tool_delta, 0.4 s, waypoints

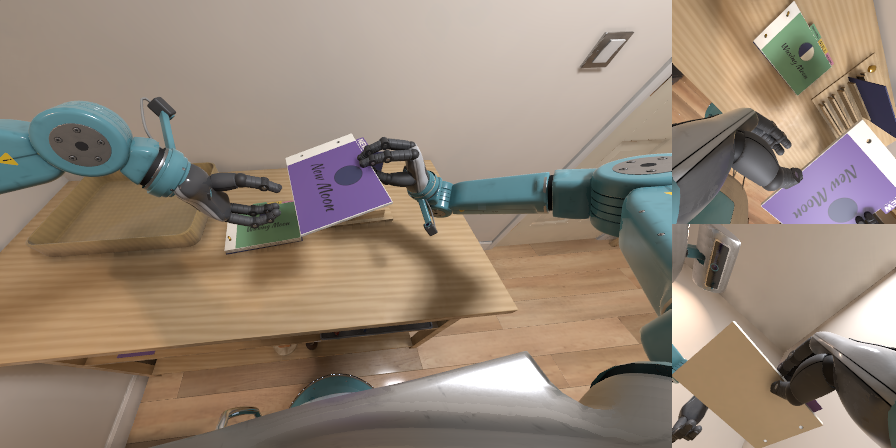R 54 251 333, -99 -9 -9, 8 -100 2, 0, tips 16 39 124, 21 53 125, 5 54 125. L -112 282 278, 93 25 26, 25 -97 7, 33, tips 15 -23 124, 21 -71 126, 4 -71 125. Base. Head -11 52. Camera 546, 0 79 62, 100 0 0

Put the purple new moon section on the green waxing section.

R500501500500500500500t503519493i499487494m500493496 L500526545504497498502t500501500i500499500m500499500
